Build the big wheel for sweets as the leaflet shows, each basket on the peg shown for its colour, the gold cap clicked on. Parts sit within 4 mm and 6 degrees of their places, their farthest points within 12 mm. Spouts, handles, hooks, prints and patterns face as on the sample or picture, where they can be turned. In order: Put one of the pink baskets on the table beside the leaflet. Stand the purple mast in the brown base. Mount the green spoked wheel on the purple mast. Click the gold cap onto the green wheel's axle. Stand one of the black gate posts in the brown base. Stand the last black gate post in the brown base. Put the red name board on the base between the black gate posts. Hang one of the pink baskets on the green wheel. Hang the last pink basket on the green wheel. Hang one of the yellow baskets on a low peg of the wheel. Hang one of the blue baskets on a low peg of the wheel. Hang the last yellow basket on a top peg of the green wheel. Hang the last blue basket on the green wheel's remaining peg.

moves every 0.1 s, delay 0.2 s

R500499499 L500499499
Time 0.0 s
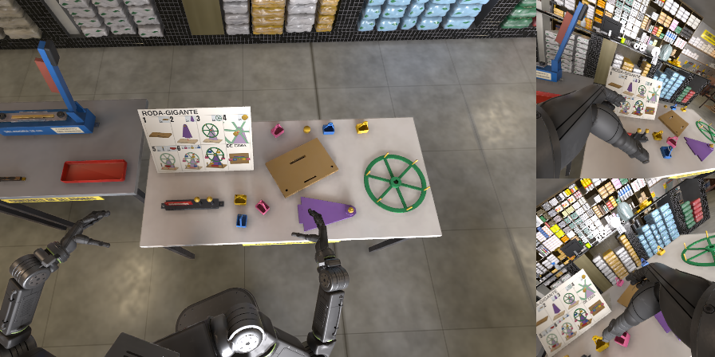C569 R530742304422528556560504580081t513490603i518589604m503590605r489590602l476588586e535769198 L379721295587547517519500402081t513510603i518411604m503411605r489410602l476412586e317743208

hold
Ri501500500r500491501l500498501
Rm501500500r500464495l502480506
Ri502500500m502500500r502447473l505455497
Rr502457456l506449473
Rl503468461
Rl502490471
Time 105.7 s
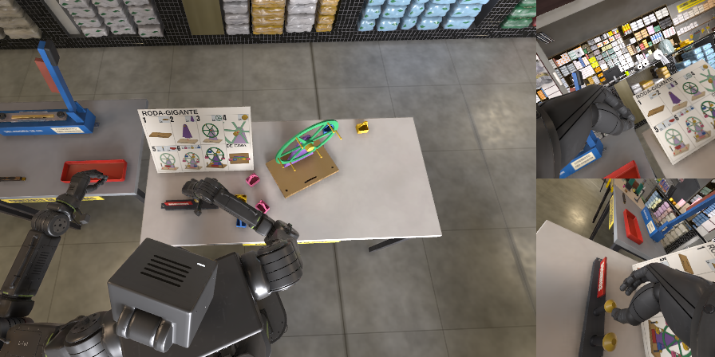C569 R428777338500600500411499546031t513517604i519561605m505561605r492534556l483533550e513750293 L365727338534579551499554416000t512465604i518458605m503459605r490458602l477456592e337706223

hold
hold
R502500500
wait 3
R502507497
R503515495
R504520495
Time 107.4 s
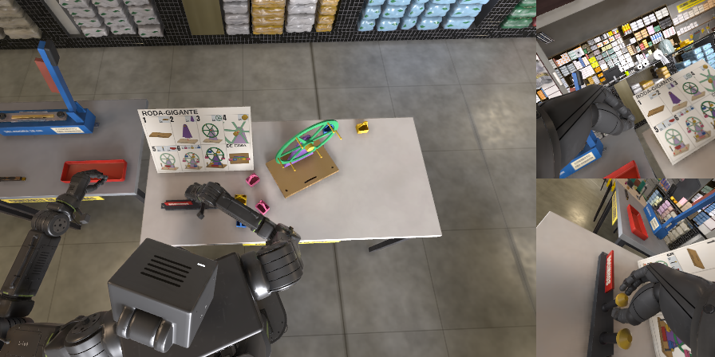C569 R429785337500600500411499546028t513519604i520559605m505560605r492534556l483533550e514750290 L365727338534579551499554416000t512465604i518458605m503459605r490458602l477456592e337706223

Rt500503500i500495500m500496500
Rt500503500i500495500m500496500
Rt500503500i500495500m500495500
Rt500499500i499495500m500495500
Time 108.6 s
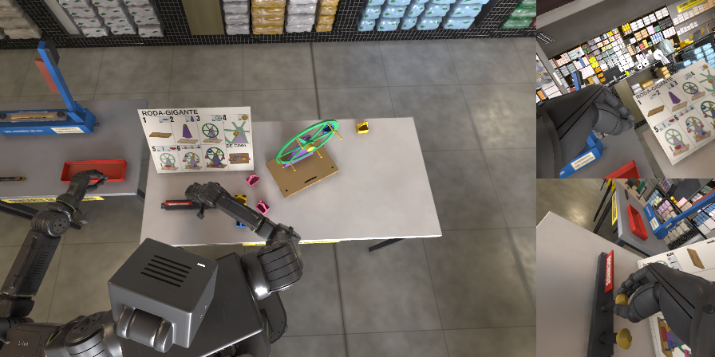C569 R429785337499600500411499546015t513524604i520551605m505553605r492534552l482533547e514750290 L365727338534579551499554416000t512465604i518458605m503459605r490458602l477456592e337706223

hold
Rm500495498r500500498l500501498
hold
R501494499r500501498l500501498
R501485499
R503476498
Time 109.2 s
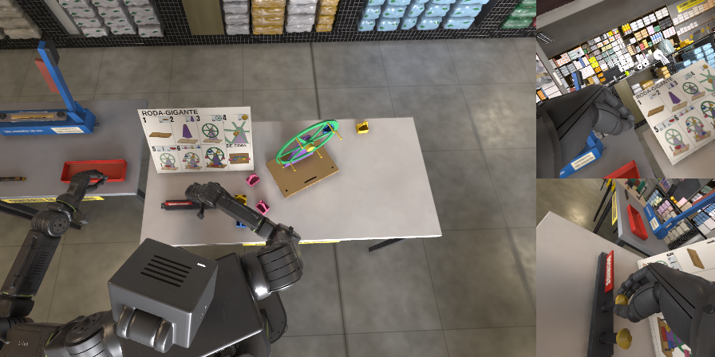C569 R429785337500600500411499546015t513524604i520550605m505553605r492534549l482534544e514750290 L365727338534579551499554416000t512465604i518458605m503459605r490458602l477456592e337706223

R504472495499501500500
R510473485498501500500r499501499l500501499e510497504
R519477471496502500500e527494505
R528484458494503500500e543490504
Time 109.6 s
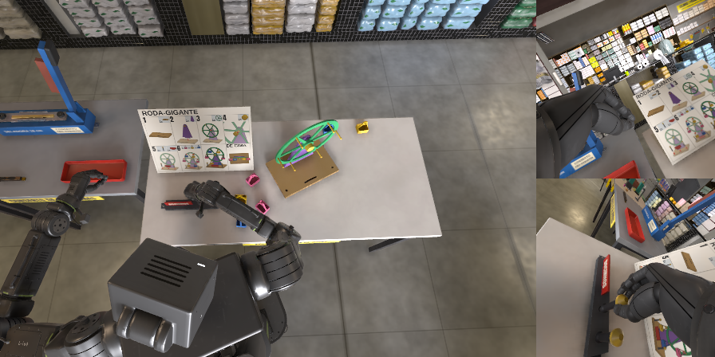C569 R430777336499600500412500547015t513524604i520550605m505553605r492535548l482534543e515750292 L365727338534579551499554416000t512465604i518458605m503459605r490458602l477456592e337706223

R534490450493504501500e547491494
R538496447492504501500e547492481
R542499448492503501500
R547501455492502502500
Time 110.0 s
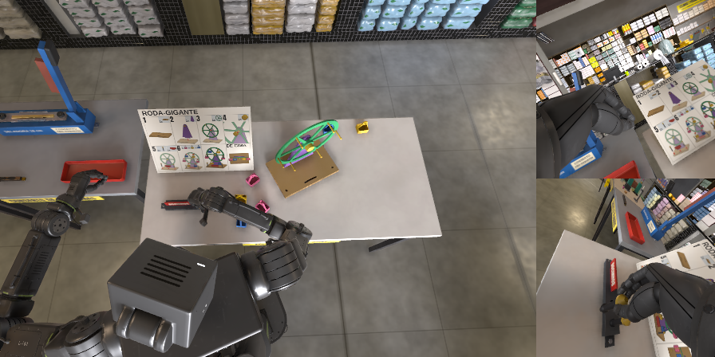C569 R439772323499600494413502550015t513524604i520550605m505553605r491535547l482535542e530747290 L365727338534579551499554416000t512465604i518458605m503459605r490458602l477456592e337706223

R555502466492500502500
R561504479493498503500
R565505492494497503500
R566507500
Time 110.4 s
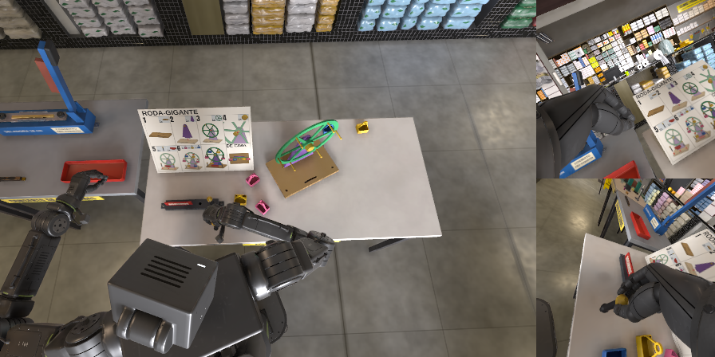C569 R455772308496599485414504552015t513524604i520550605m505553605r491535547l482535542e551739281 L365727338534579551499554416000t512465604i518458605m503459605r490458602l477456592e338706223

R566508504497499501500t500511497r500501499
R565509507499501500500
R563509511500504499500
R559507519502506498500
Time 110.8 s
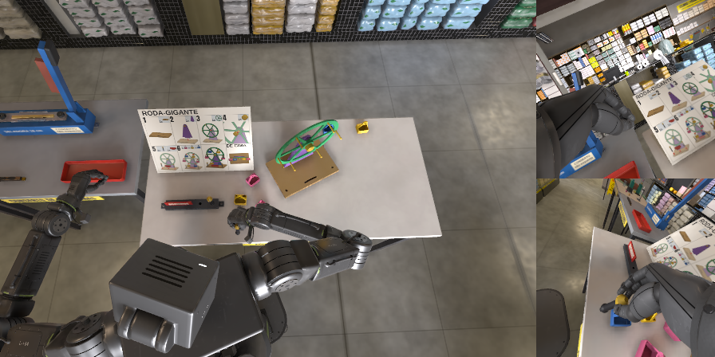C569 R477775308494598480413504550015t513524604i520550605m505553605r491536547l482535542e572716281 L365727338534579551499554416000t512465604i518458605m503459605r490458602l477456592e338706223

R554505530504506498500e515439520
R547502540505506497500e508451520
R542500547506506497500e504471510
R539499551507506497500e502489500
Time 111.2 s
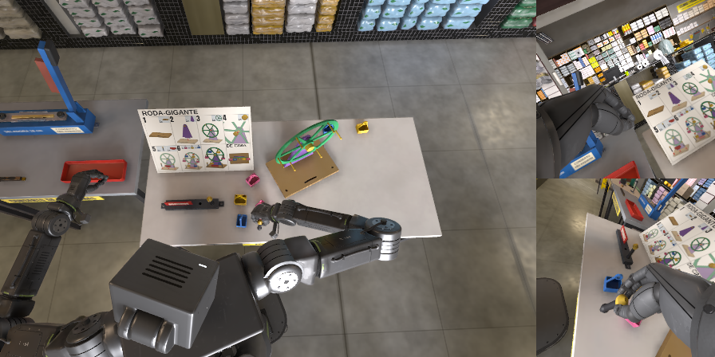C569 R497777316494598483417505555015t512524604i520550605m505553605r491536547l482535542e579694287 L365727338534579551499554416000t512465604i518458605m503459605r490458602l477456592e338707223

R538498553508506497500e502501493
R537497554508506497500e500510493
R535497554508506496500e499508499
R530500549507506497500e496502511
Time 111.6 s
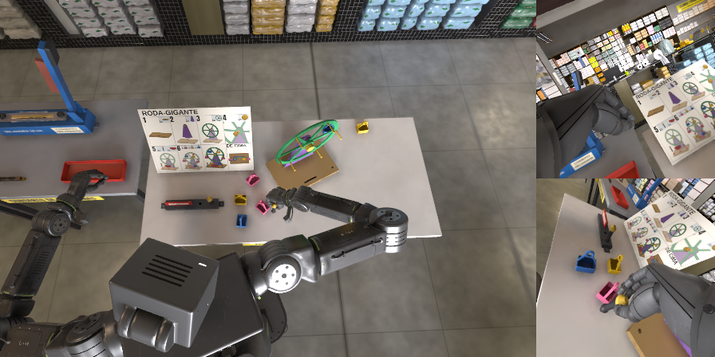C569 R510777334496599491421503561015t512524604i520550605m505553605r491536547l482535542e579691287 L365727338534579551499554416000t512465604i518458605m503459605r490458602l477456592e338706223

R523505538505505497500e495497517
R516507525504503498500e495498515
R509505513e497499509
hold
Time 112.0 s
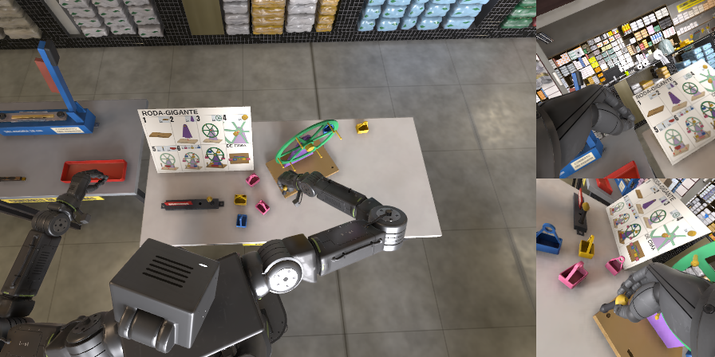C569 R519778350499600498425501566015t512524604i520550605m505553605r491536547l482535542e578691291 L365727338534579551499554416000t512465604i518458605m503459605r490458602l477456592e338707223

hold
hold
hold
hold
